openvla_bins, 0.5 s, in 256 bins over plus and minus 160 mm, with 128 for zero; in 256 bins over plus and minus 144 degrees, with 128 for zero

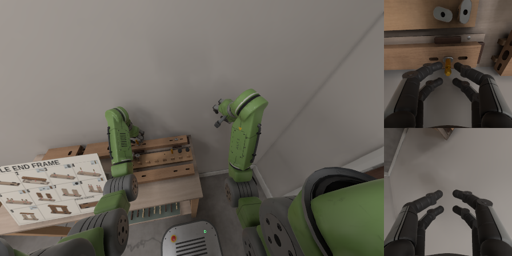R 145 -76 613, -6 -6 100, -72 -69 -9, 18, tips 18 -17 146, 18 17 146, -18 17 147, -18 -17 147. L -342 70 796, -2 48 88, -99 8 -7, 21, tips 18 18 146, 18 -19 146, -18 -18 146, -18 17 146. Base. Camera 1586, 0 -66 -75

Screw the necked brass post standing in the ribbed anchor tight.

128 128 128 128 128 128 37 128 128 128 128 128 128 128 128 128 128 128 128 118 134 122 128 94 88 43 128 128 128 128 128 128 128 128 128 128 128 128 128 128 128
